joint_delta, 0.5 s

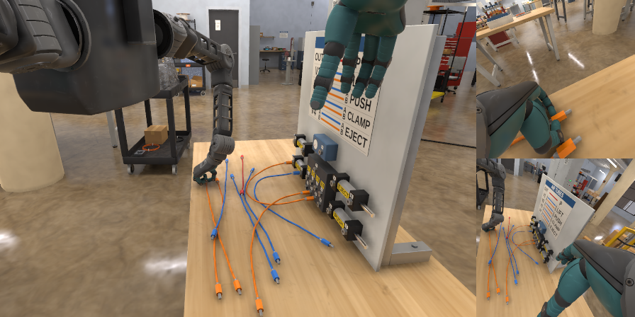R joints 107 62 -94 95 -53 75 148, 512 -243 513, -17 7 -98, 39 92 0, 96, tips 15 -12 123, 21 106 124, 4 106 125, -13 107 122. L joints 49 74 -123 112 -116 55 74, 86 421 -1, 7 31 -95, 94 30 17, 1, tips 18 -35 106, 19 -59 107, 7 -43 66, -10 -40 58. Torso joints 570. Base. Camera 478 -629 575, -22 90 -38, 97 24 0

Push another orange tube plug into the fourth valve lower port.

R500499500499500501500500t500500500 L535521519551511583469499t501490493i502510496m500499495r500498497 B500500500
